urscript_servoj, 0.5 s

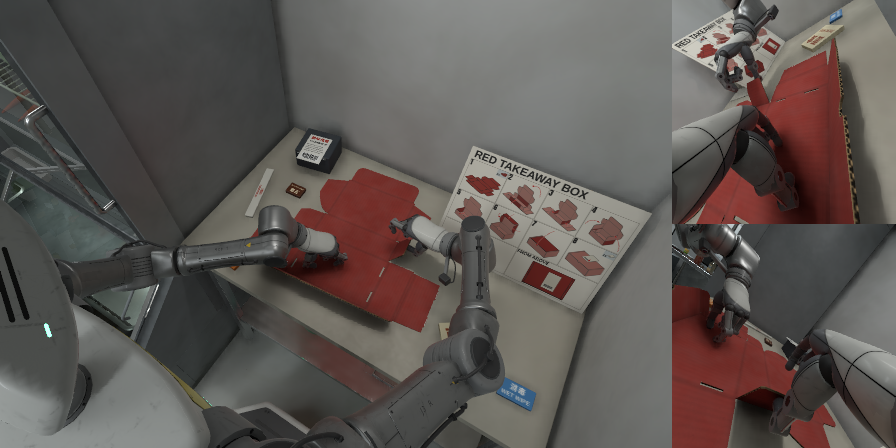R joints 52 30 -45 47 127 -59 -89, 730 -107 865, 10 51 -86, 15 84 52, 29, tips 14 19 122, 17 81 123, 7 47 81, -11 43 71. L joints 25 25 -47 100 33 -59 4, 581 45 806, 1 -2 -100, -62 78 -2, 28, tips 15 -20 122, 16 -82 123, 7 -47 80, -11 -44 71. Torso joints 810. Base. Camera 119 -300 1827, 48 32 -82, 53 -85 -2
servoj([0.9059, 0.5214, -0.7838, 0.8254, 2.2213, -1.0318, -1.5515]) # right
rq_move(183) # right
set_thumb([0.014, 0.019, 0.122]) # right
set_index([0.017, 0.081, 0.123]) # right
set_middle([0.007, 0.047, 0.081]) # right
set_ring([-0.011, 0.043, 0.071]) # right
servoj([0.4443, 0.4299, -0.8130, 1.7495, 0.5816, -1.0366, 0.0611]) # left
rq_move(186) # left
set_thumb([0.015, -0.020, 0.122]) # left
set_index([0.016, -0.082, 0.123]) # left
set_middle([0.007, -0.047, 0.080]) # left
set_ring([-0.011, -0.044, 0.071]) # left
set_torso([0.810])
set_base([0.000, 0.000, 0.0000])

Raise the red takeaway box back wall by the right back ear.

servoj([1.0687, 0.5221, -1.1188, 0.9490, 2.0067, -0.9056, -1.1976]) # right
rq_move(195) # right
set_thumb([0.014, 0.020, 0.122]) # right
set_index([0.017, 0.072, 0.123]) # right
set_ring([-0.011, 0.043, 0.072]) # right
servoj([0.4281, 0.4212, -0.8180, 1.7167, 0.5747, -0.9897, 0.0432]) # left
rq_move(223) # left
set_thumb([0.016, -0.028, 0.124]) # left
set_index([0.016, -0.080, 0.123]) # left
set_middle([0.006, -0.047, 0.080]) # left
set_ring([-0.011, -0.044, 0.072]) # left
set_torso([0.809])
set_base([0.000, 0.000, 0.0004])
